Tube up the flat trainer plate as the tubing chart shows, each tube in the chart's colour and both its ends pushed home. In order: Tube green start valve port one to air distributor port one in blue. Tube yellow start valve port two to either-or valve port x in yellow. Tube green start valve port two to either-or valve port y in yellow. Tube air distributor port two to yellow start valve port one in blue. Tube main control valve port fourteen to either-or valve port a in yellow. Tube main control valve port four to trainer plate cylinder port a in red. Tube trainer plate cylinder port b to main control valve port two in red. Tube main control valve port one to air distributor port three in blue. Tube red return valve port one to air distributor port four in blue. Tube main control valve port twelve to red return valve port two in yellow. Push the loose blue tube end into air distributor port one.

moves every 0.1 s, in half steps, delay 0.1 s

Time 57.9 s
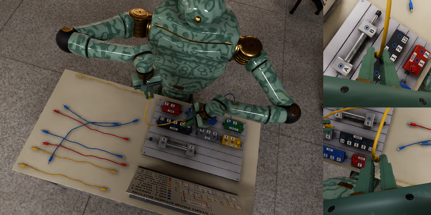C565 R507733364516596475404510474011e430686393 L553765347448585493488501599010e656715353

R587534482493472500500 L619510482
R591536480491472499500 L618516486
R595540478491470499500 L617522488
R600544478491470499500e577556437 L616526487500500500500
R603546476491468496500e581564446 L609532485
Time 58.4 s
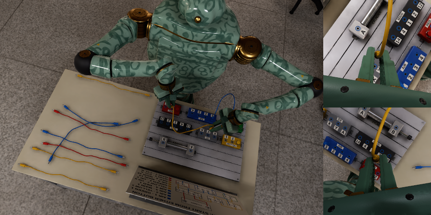C565 R533744359523594475415506447011e450696374 L585769344447585494488500599010e678707382

R606548476491468496500e581564456 L601538487
R603552476491468496500 L593544488500500500500
R603556476489468495500 L582552490
R601558477489468495500 L566560492499500502500
R596562476490466493500 L553566493
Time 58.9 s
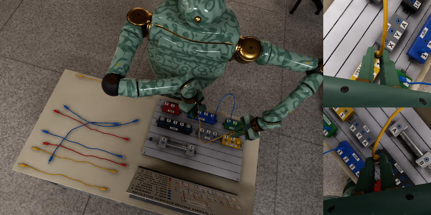C565 R562759353533591476436503423011e474714366 L611781341446584494488500599010e682703393

R593568477490466493500 L534566497
R588574478490468493500 L517558500
R580584479492482490500 L507534500
R569590484493496488500
R548586489494500491500
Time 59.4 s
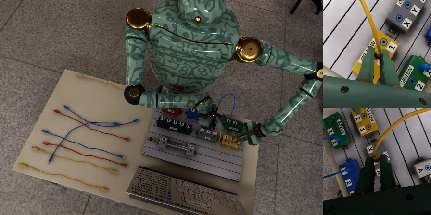C565 R585778348544588480458501409011e489730368 L618795340446584493488500599010e681705390

R529576493496500492500
R513560495497500493500
R502542497498502496500
R497522498
hold
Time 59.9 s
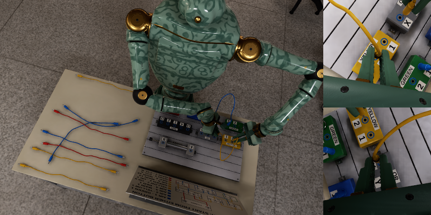C565 R593796346549584477458500409011e496742374 L618795340446584493488500599010e681705390

R497502501
hold
hold
hold
hold
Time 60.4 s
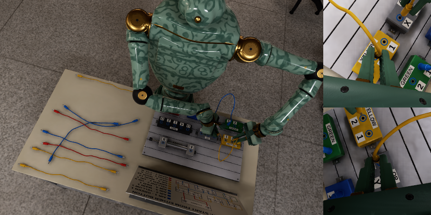C565 R593797346549584477458500409011e496743375 L618795340446584493488500599010e681705390

R499498502
hold
hold
hold
hold
